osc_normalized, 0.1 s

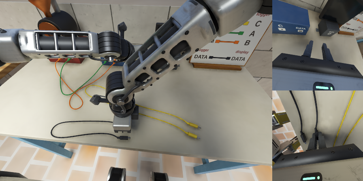R 282 61 13, 0 0 -100, 100 7 0, 8. L 542 20 126, 66 -43 -62, -32 -90 28, 31. Base. Head 5 50. Camera 117 7 414, 64 6 -77, 10 -100 0

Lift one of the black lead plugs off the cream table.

[0.000, 0.000, 0.000, 0.000, 0.000, 0.000, 0.67, 0.000, 0.000, 0.000, 0.000, 0.000, 0.000, 0.43, 0.000, 0.000, 0.000, 0.000, 0.000]
